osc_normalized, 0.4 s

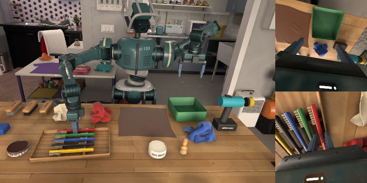R 591 -299 34, 0 0 -100, -99 -12 0, 24. L 393 282 265, 0 0 -100, 0 100 0, 110. Base. Camera 1350 -55 604, -90 5 -43, 3 100 6

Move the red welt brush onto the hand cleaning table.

[0.000, 0.000, -0.004, 0.000, 0.000, 0.000, 0.87, 0.000, 0.000, 0.000, 0.000, 0.000, 0.000, -1.00, 0.000, 0.000, 0.000]
